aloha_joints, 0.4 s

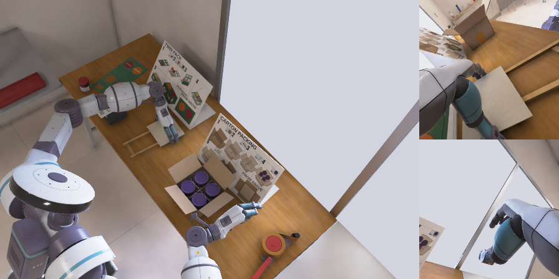R joints 111 80 -94 139 -12 -72 97, 692 -358 360, 80 -19 -57, 56 -13 82, 44, tips 21 14 153, 22 102 155, 9 54 93. L joints 85 50 -62 68 108 -79 -85, 763 364 11, -1 -2 -100, 7 100 -2, 119, tips 22 32 141, 30 -142 146, 6 -144 146. Torso joints 435. Base. Camera 139 -677 1828, 36 40 -84, 78 -62 5
[1.475, 0.870, -1.083, 1.190, 1.894, -1.383, -1.487, 1.00, 0.022, 0.032, 0.141, 0.030, -0.142, 0.146, 0.006, -0.144, 0.146, 1.944, 1.402, -1.638, 2.418, -0.213, -1.265, 1.688, 0.37, 0.021, 0.014, 0.153, 0.022, 0.102, 0.155, 0.009, 0.054, 0.093, 0.435, 0.000, 0.000, 0.000]

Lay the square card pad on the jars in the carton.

[1.477, 0.871, -1.083, 1.193, 1.892, -1.384, -1.485, 1.00, 0.021, 0.028, 0.143, 0.030, -0.136, 0.149, 0.006, -0.139, 0.148, 1.944, 1.402, -1.638, 2.418, -0.213, -1.265, 1.688, 0.37, 0.022, 0.014, 0.153, 0.022, 0.102, 0.155, 0.009, 0.054, 0.093, 0.435, 0.000, 0.000, 0.000]
